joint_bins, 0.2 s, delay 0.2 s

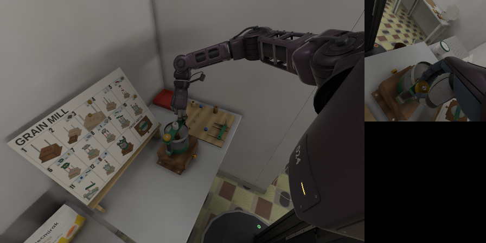R joints 53 64 -72 78 117 -71 -96, 426 -309 209, 0 0 -100, -10 99 0, 20, tips 13 22 104, 20 54 105, 5 56 105, -8 34 54, -18 33 48. Torso joints 853. Base. Camera 262 182 742, 22 -63 -74, -96 -29 -4

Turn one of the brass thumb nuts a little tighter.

121 138 129 143 126 156 160 12 129 133 122 127 125 126 128 124 125 128 128 127 128 128 127 128 128 128 128
